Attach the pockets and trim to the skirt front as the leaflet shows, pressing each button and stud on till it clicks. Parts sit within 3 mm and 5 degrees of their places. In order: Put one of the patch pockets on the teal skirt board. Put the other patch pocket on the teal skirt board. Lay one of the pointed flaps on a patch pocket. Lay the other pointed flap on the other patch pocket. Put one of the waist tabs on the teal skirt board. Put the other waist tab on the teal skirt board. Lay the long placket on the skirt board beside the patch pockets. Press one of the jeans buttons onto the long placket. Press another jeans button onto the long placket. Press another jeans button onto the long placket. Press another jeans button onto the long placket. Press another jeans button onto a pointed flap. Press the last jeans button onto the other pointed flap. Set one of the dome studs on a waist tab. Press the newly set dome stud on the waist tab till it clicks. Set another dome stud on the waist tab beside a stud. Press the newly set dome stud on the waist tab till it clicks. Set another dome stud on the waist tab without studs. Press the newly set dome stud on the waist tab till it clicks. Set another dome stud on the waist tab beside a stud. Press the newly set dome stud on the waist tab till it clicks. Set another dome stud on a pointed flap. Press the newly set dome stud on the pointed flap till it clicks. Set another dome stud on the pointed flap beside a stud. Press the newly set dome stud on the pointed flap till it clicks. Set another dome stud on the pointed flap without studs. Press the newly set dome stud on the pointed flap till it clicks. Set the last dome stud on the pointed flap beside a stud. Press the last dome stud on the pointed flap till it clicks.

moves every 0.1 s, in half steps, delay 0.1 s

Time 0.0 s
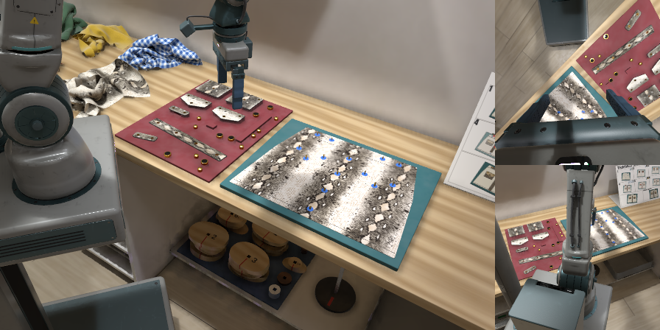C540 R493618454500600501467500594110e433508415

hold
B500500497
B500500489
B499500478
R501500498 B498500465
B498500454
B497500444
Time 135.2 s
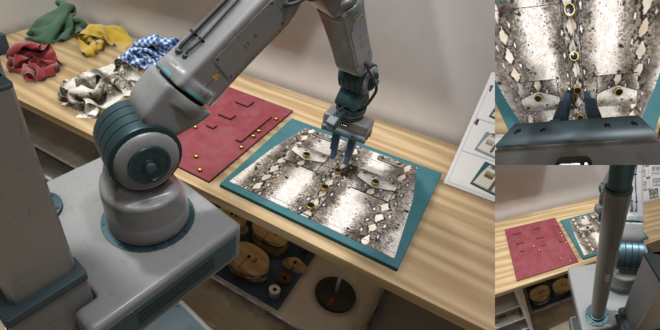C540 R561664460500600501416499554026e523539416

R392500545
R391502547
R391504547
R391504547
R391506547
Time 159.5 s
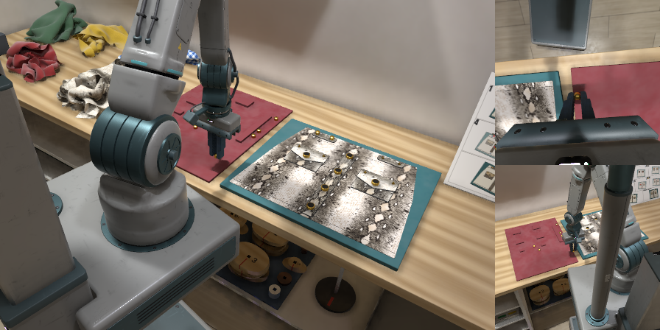C540 R487666461499600501415498553012e483524431

R615488516
R615494516
R616494519
R616498519
R616498519
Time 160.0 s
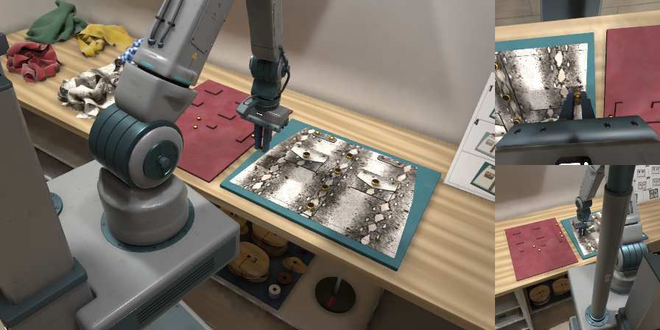C540 R516663466499600501415498553012e500527425

R616500517e561534489
R616500517e561538489
R616502517e559542492
R616504517499500497500e555546496
R616504517e554550498
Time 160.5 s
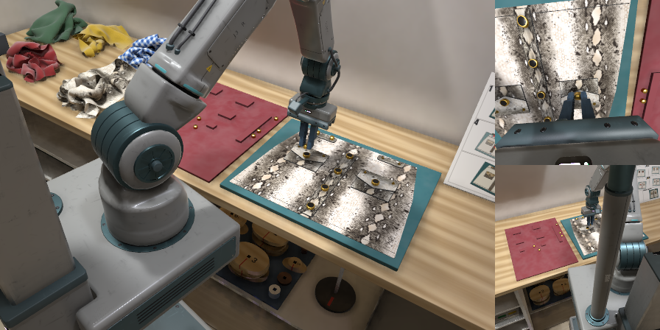C540 R545662470499600501416498553012e516536422

R616506519e553554500
R616506519e552560502
R614508518e550568505
R612508517
R607510519
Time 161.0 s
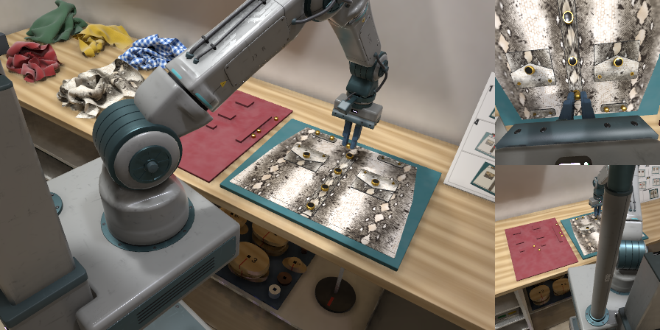C540 R572663474499600501416499554012e529551422

R594510516
R575510514501498498500
R551506508
R531504506
R515500502
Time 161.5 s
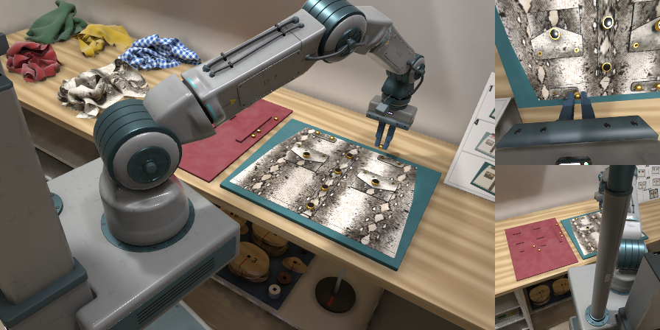C540 R596666478499600502415499553012e538568425

R506500501
hold
hold
hold
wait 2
R500516500
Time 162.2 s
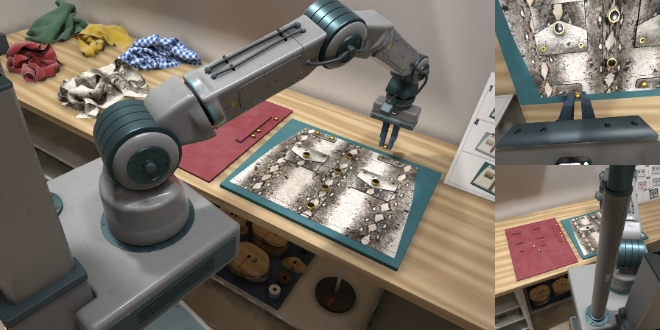C540 R598666478500600502415499553012e538570425

R501530498
R501536498
R501528498
R500522500
R500516500
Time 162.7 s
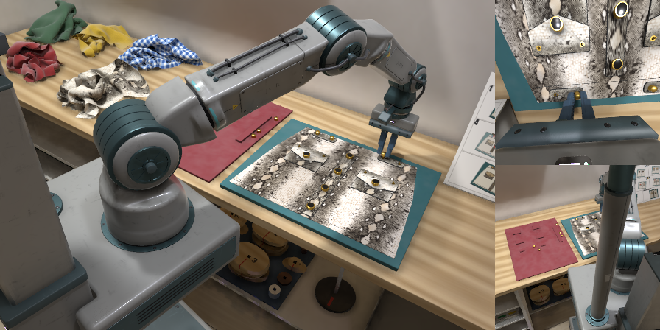C540 R598672478500600502415499553012e539574425

R500510500
hold
hold
R500500500500500500510
R500500500500500500509
hold
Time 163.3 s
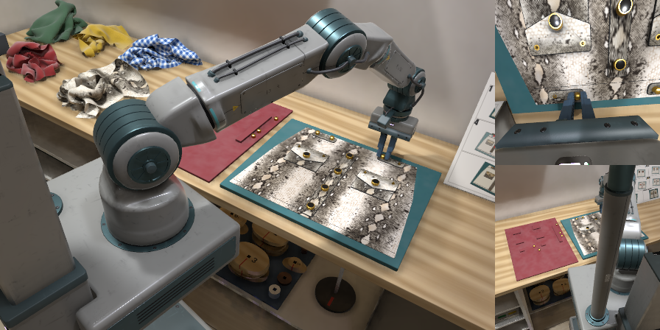C540 R599674478500600502415499553017e540575426

R500500500
R500498500
R500488500
R500480500
R498482499
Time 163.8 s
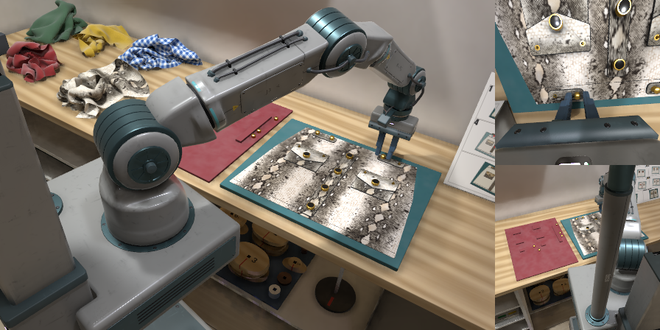C540 R599673478500600502415499553021e539575426

hold
hold
hold
R500500500500500500479
hold
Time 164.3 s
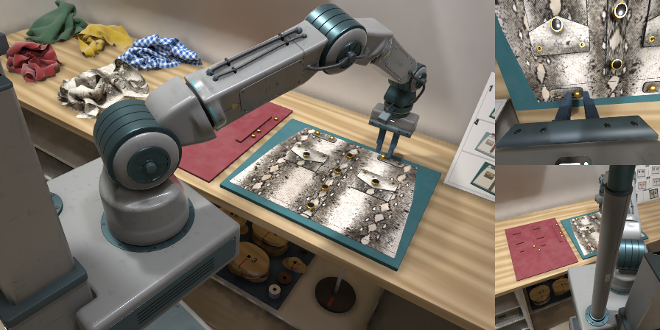C540 R598671478500600502415499553018e539573425

hold
hold
R500504500
R500514500
R500520500
R500520500
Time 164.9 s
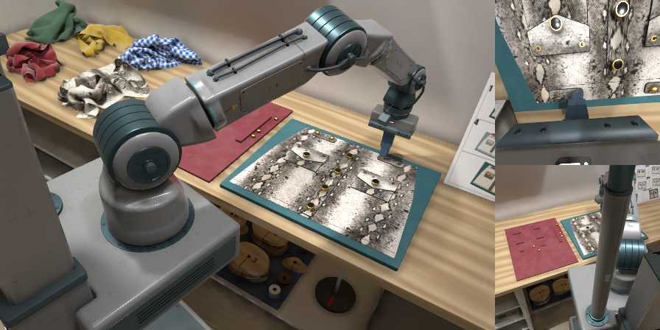C540 R598673478500600502415499553000e539574426

R500520500
hold
hold
R500502500
R500484500
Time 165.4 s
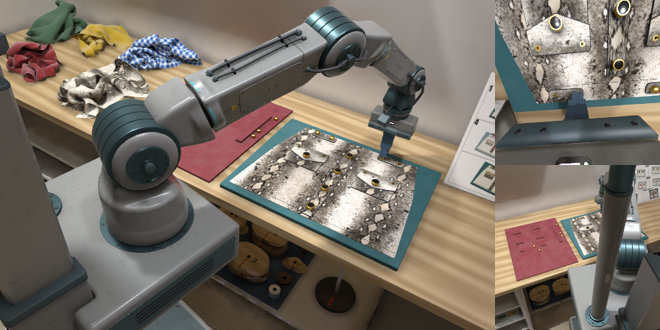C540 R598673478500600502415499553000e539575426

R494464503
R483448509500504500500
R458454527500514500500
R434464543500526500527
R419476555500534500500
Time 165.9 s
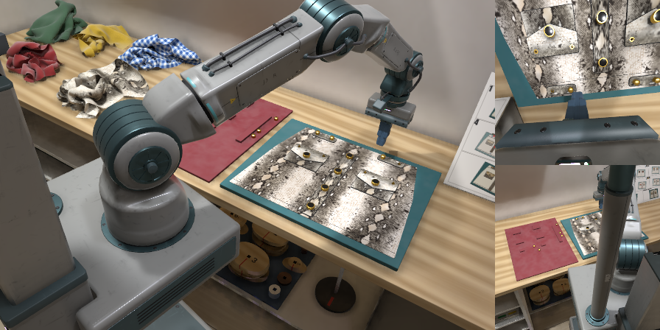C540 R593664482500600502419499558000e537568426

R417484554500538500500
R419494551499538502500
R422496550499538502500
R424498549499536502500
R426500550500536500500
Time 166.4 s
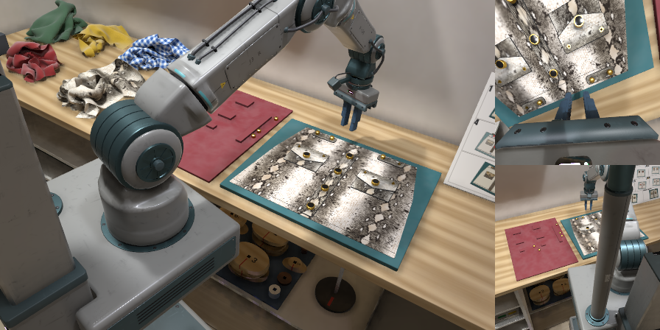C540 R572661495499600501442499581027e525559435

R426502550500538500500
R424502549500538500500
R424504549500536500500
R424506549500536500500
R422508550500538500500
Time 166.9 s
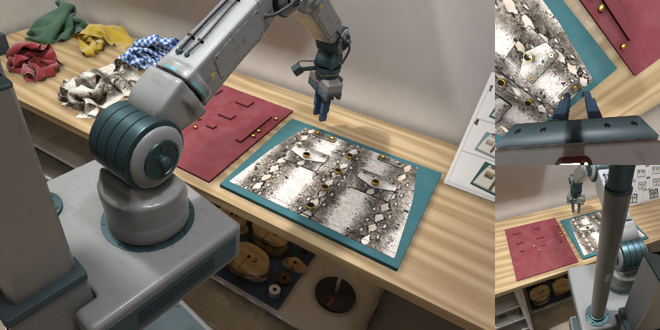C540 R553662507499600501470499595027e514556444

R421510552500538500500
R420512553500536500500
R420514553500532500500
R431514546500522500500
R444514538503512499500
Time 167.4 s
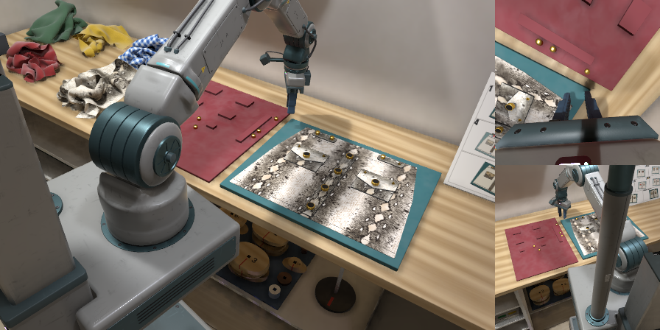C540 R533665520499600501501499600027e501558454

R463512525
R475508516
R490502506
hold
hold
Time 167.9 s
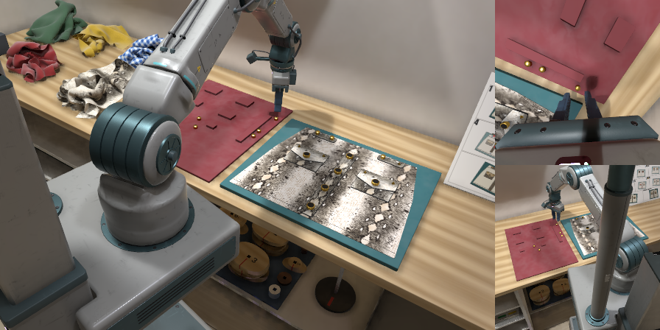C540 R526667525499600502504498600027e495560458

R500500500
Re508502498
hold
hold
hold
hold
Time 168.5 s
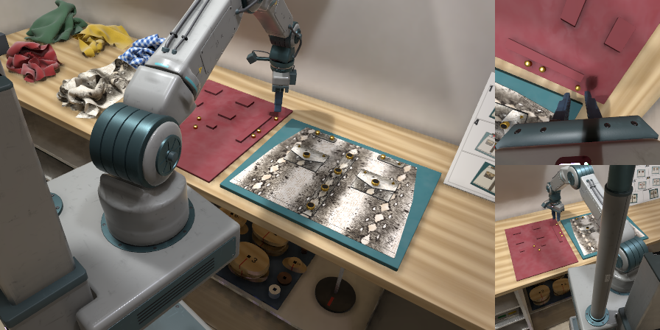C540 R526667525499600502504498600027e496560457

R500516500
R497532501
R497542501
R499538502
R500530500
